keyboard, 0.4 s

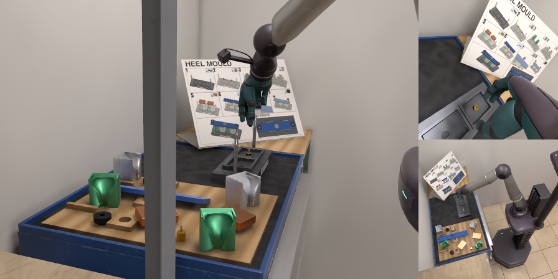R 110 216 1071, 0 100 0, -12 0 99, 41, tips 15 21 124, 24 76 126, 7 77 125, -10 40 66, -21 39 59. Base. Camera 357, 1 25 97, 100 -3 0

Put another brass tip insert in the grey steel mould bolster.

> a36 r1 s102 q25 x15 thumb 0 3 0 index 0 -5 0 middle 0 -5 0 ring 0 1 -1
